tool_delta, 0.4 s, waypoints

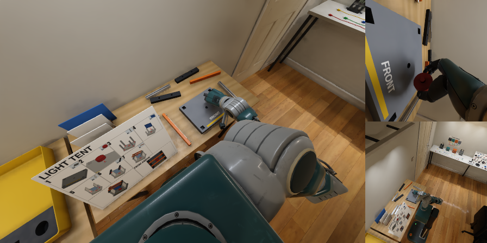R 181 575 432, 30 71 64, -90 0 43, 52, tips 16 12 125, 24 79 125, 6 79 125, -10 43 56, -22 42 51. Base. Head -35 63. Camera 662, 0 89 45, 100 0 0

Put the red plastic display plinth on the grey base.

R506500507500500500485t502523497i499487499m500492499r500500500l501499500 B500500500
